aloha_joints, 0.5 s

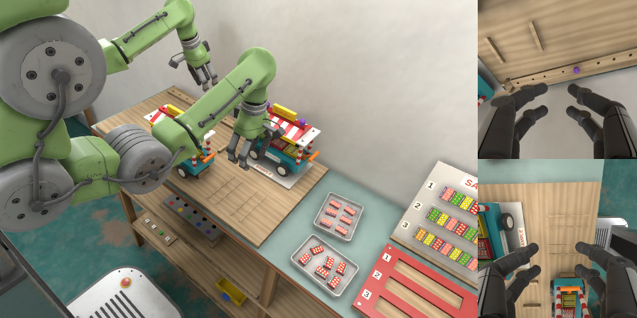R joints 4 -28 84 53 126 141 -60, 463 -221 168, 0 1 -100, -100 -3 0, 51, tips 19 -33 146, 18 33 147, -18 34 147, -18 -33 147. L joints -7 6 59 44 39 -112 -62, 636 116 178, 28 -8 -96, 28 96 0, 27, tips 18 22 146, 18 -22 147, -18 -22 146, -18 22 147. Torso joints 798. Base. Camera -24 -585 732, 56 46 -69, 66 -75 4
[-0.126, 0.106, 1.023, 0.765, 0.679, -1.949, -1.087, 0.22, 0.018, 0.022, 0.146, 0.018, -0.022, 0.147, -0.018, -0.022, 0.146, -0.018, 0.022, 0.147, 0.068, -0.487, 1.472, 0.926, 2.200, 2.458, -1.043, 0.40, 0.019, -0.033, 0.146, 0.018, 0.033, 0.147, -0.018, 0.034, 0.147, -0.018, -0.033, 0.147, 0.798, 0.000, 0.000, 0.000]

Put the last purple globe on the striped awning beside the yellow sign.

[-0.068, 0.311, 0.692, 0.635, 0.427, -1.534, -1.059, 0.22, 0.018, 0.022, 0.146, 0.018, -0.022, 0.147, -0.018, -0.022, 0.146, -0.018, 0.022, 0.147, 0.069, -0.490, 1.474, 0.928, 2.200, 2.459, -1.044, 0.40, 0.019, -0.033, 0.146, 0.018, 0.033, 0.147, -0.018, 0.033, 0.147, -0.018, -0.033, 0.147, 0.798, 0.000, 0.000, 0.000]
